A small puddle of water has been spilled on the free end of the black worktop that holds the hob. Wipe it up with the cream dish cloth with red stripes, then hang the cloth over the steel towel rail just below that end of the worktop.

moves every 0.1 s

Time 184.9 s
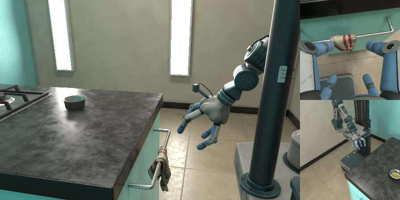C519 R538597446446582519578541547101t500440658i560500657m500560657r440500657e618488424

hold
hold
hold
hold
hold
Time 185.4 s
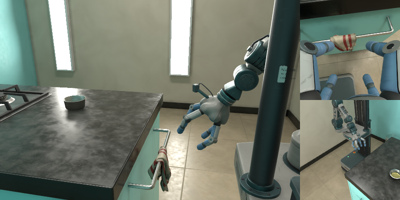C519 R538597446446582519578541547101t500440658i560500657m500560657r440500657e618488424

hold
hold
hold
hold
hold
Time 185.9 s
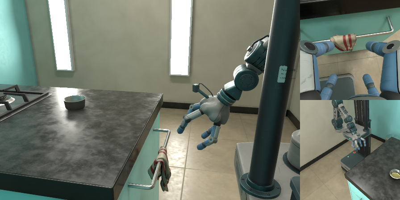C519 R538597446446582519578541547101t500440658i560500657m500560657r440500657e618488424

hold
hold
hold
hold
hold
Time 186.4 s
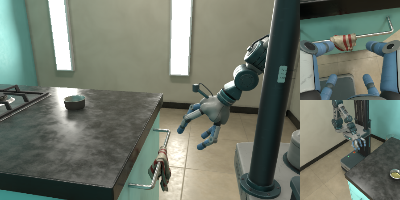C519 R538597446446582519578541547101t500440658i560500657m500560657r440500657e618488424

done
